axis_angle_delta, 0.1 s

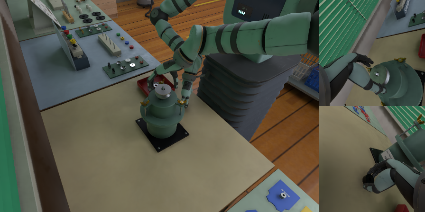R 299 -45 25, 0 0 -100, 82 57 0, 22, tips 12 22 104, 21 56 105, 5 56 105. L 461 2 244, 0 0 -100, -86 51 0, 70, tips 13 2 105, 20 -81 105, 5 -81 105. Base. Camera 761 421 686, -38 -57 -73, -84 54 2

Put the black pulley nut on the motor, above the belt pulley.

right position: 0.3 0.0 3.7; rotation: 0.01 0.00 1.00 4.8; gripper: 0.7; thumb: 0.2 1.6 -0.4; index: -0.2 -0.9 -0.3; middle: 0.0 -0.7 -0.3
left position: -0.2 1.0 2.1; rotation: 0.06 0.05 1.00 0.7; gripper: 7.0; thumb: 0.0 0.0 0.0; index: 0.0 0.0 0.0; middle: 0.0 0.0 0.0
